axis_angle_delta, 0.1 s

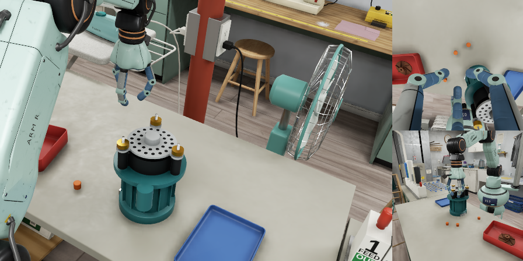R 559 -94 216, 0 0 -100, -69 -72 0, 38, tips 0 -27 147, 23 13 147, -23 13 147. Base. Camera -286 -227 733, 82 -4 -58, 4 -99 13

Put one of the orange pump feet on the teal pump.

position: 0.9 0.7 -5.3; rotation: 0.02 -0.04 1.00 12.0; gripper: 3.8; thumb: 0.0 0.0 0.0; index: 0.0 0.0 0.0; middle: 0.0 0.0 0.0
base: 0.0 0.0 0.0
